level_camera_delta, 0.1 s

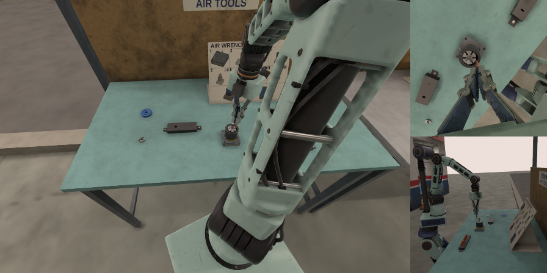R 121 466 462, -4 100 -5, 75 0 -66, 2. Camera 624, 0 78 63, 100 0 0

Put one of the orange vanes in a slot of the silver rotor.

R485504502500475501498
